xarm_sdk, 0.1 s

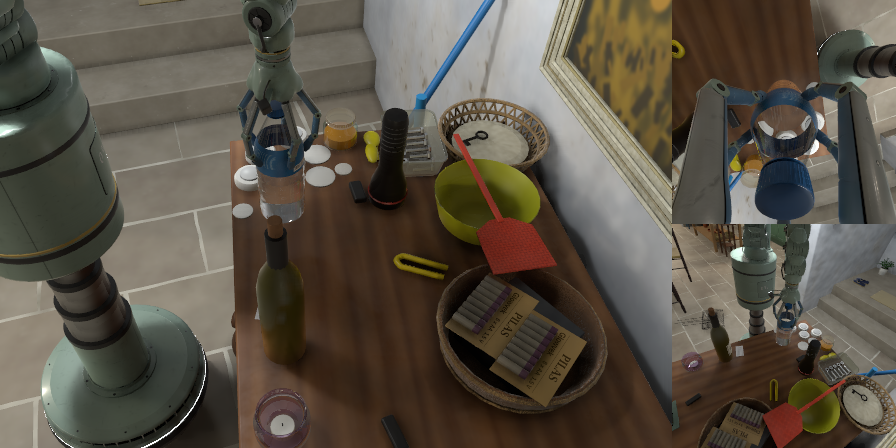R 468 -101 165, 0 0 -100, -20 98 0, 87, tips 0 -50 191, 47 -15 191, 29 40 191, -29 40 191, -47 -15 191. Camera 284 -971 902, 23 64 -73, 95 -31 2
arm.set_servo_cartesian([468.2, -101.2, 165.5, 180.0, -0.1, -168.3])
arm.set_gripper_position(406)
arm.move_thumb(0.0, -49.6, 191.0)
arm.move_index(47.4, -15.4, 191.2)
arm.move_middle(29.3, 40.4, 191.3)
arm.move_ring(-29.2, 40.2, 191.2)
arm.move_little(-47.1, -15.3, 191.1)

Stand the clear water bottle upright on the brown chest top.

arm.set_servo_cartesian([469.5, -110.4, 185.5, 180.0, -0.1, -167.8])
arm.set_gripper_position(337)
arm.move_thumb(0.0, -11.2, 181.4)
arm.move_index(-5.2, 2.1, 173.5)
arm.move_middle(-2.8, -4.4, 173.5)
arm.move_ring(2.9, -4.5, 173.5)
arm.move_little(5.3, 1.2, 173.4)
